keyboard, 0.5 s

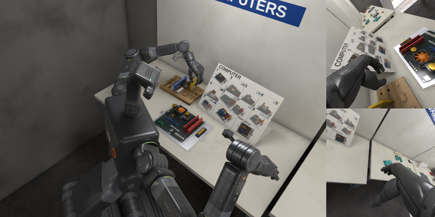R 316 774 473, 0 100 0, 93 0 37, 96, tips 15 -12 123, 21 106 124, 4 106 125, -13 107 122, -28 104 102. L 195 946 1220, 2 100 -3, -75 3 66, 21, tips 15 -29 125, 24 -64 126, 6 -65 125, -9 -40 66, -22 -40 60. Base. Camera 1110, 0 69 72, 100 -1 0

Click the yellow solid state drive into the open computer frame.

L> d12 f19 w90 i1 j1 x1
